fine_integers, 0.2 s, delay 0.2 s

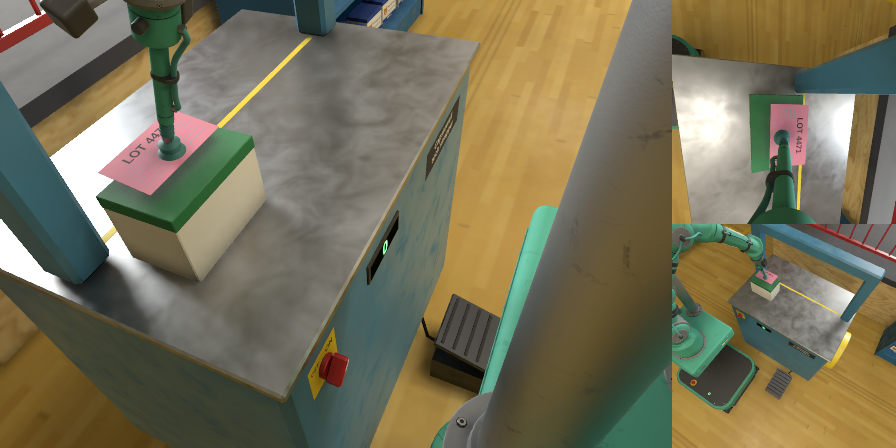R 127 600 898, 1 31 -95, -18 93 31, 0. Camera -189 199 1247, 59 35 -73, 43 -90 -8
12712,59956,89803,-2816,30506,4913,0

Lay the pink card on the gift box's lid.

12758,60244,88314,-2812,30506,4922,0
